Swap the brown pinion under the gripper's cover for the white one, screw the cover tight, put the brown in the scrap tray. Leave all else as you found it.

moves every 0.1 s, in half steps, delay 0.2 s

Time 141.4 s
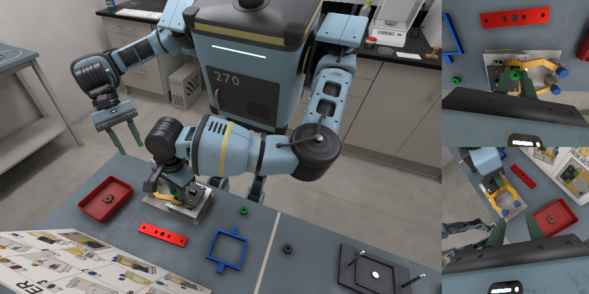C544 R438617367540579454425500434042e393599462 L471640345500600500426500567022e548585335

L500500500500610500500
L500500500500610500500
L500500500500610500500
L501500498500610500500
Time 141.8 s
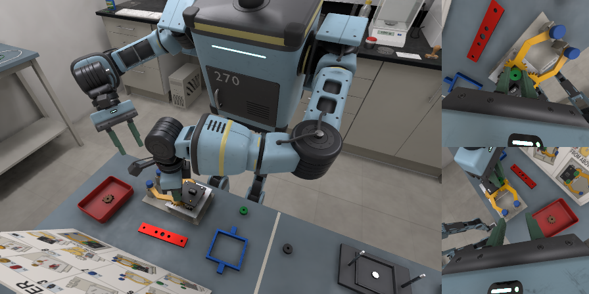C544 R438617367540579454425500434042e393599462 L471640346500600500510500599022e548582334

L501500498499610502500
L501500498499610502500
L501500498498610499500
L501500498498612499500
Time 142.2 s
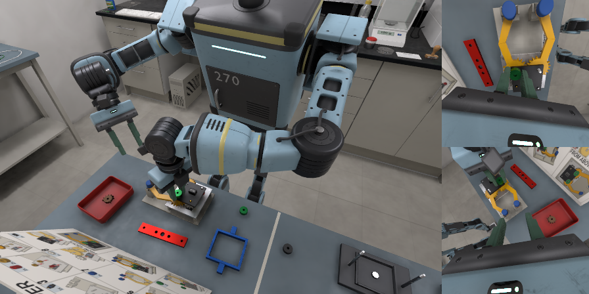C544 R438617367540579454425500434042e393599462 L471640346500600500580500559022e548580334

L501500498500610500500
L499500497500610500500
L499500497497612501500
L498500499499610502500
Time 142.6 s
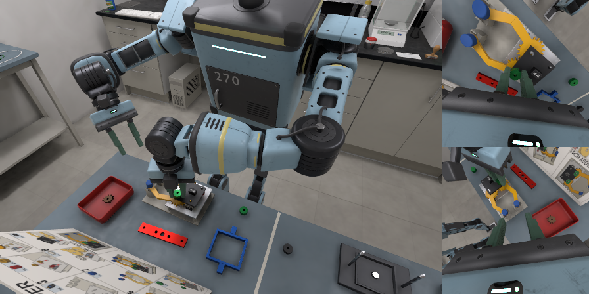C544 R438617367540579454425500434042e393599462 L471640346500600500598500480022e547579334

L498500499500610500500
L498500499500612500500
L498500499499612502500
L498500499499602502510
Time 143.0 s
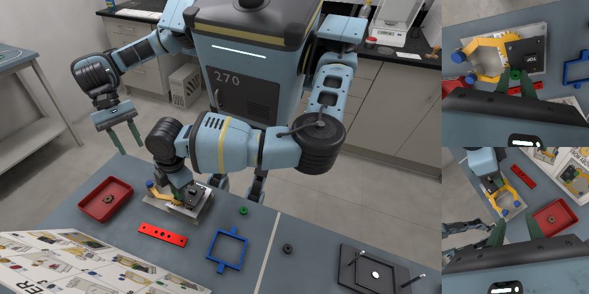C544 R438617367540579454425500434042e393599462 L471640346500600500560500420022e547578334

L498500499500562500506
L500500500498524499500
hold
L500500500500492500500
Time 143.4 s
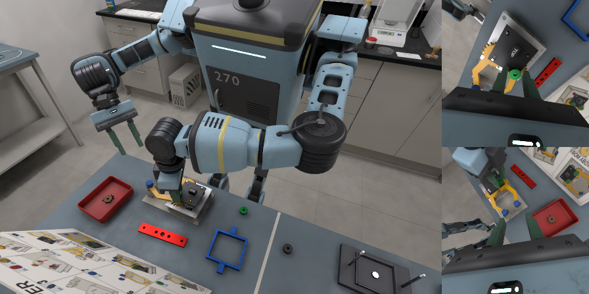C544 R438617367540579454425500434042e393599462 L471640345500600500493500400028e547577334

L500502500502452501500
L500502500500412500500
L500500500500394500500
L499498502500390500500
